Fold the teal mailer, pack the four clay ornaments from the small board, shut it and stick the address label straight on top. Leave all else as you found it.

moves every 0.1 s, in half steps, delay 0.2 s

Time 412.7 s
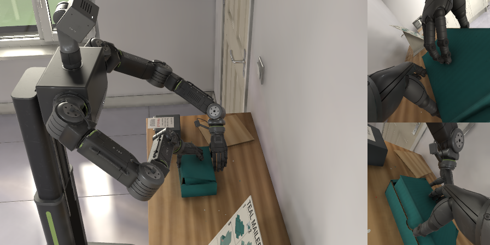C537 R500833621501600501583499556076t512497605i518584605m502588605r490583602l476583589e470774534 L528842629493599485487514598081t513510603i518411604m504410605r489410602l476412586e471778696

Rt501498500i500499500
Rt502495499i500501499m501493500
Ri500502499m501494501
R499498498m501494501 L498494501
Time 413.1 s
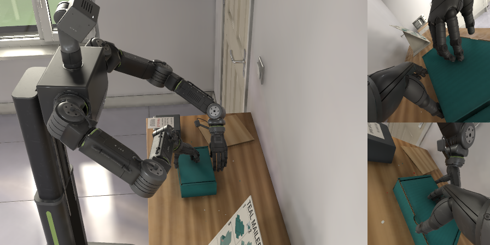C537 R498834621496600497583505556070t511500605i518581606m504584605r490583602l476583589e470774535 L528841629493599485487514598081t513510603i517411604m504410605r489410602l476412586e471778697

R499482496t500498500 L506472507
R496460493t500499500m500495501 L515444515
R494436481m499500500 L512416526
R491422469m499503500 L497400534
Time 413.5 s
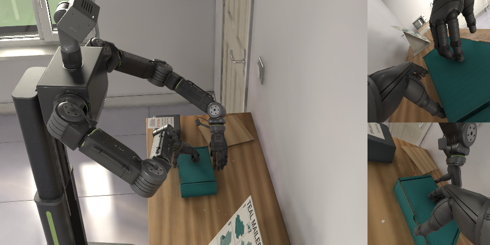C537 R498832621496600497582505556072t512496604i518582605m504579606r490583602l476583589e471772535 L529838630493599485487514598081t513510603i517411604m504410605r489410602l476412586e472776698

R489420462m499504499e504454457 L475396545e486448567
R487426462e503454460 L458402550e473448574
R490450474 L444416551e465454575
Rm500501500 L440432546e461462565
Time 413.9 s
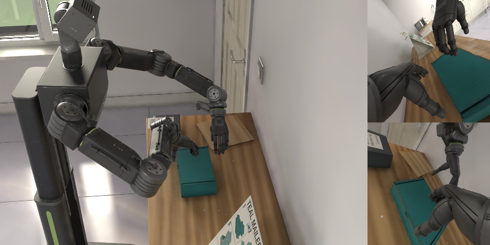C537 R496819615496600497582505556073t512496604i518582605m503582605r490583602l476583589e471765528 L527820638494599485487514598081t513510603i517411604m504410605r489410602l476412586e469767709

L457458531
R499498498 L477480515
hold
hold
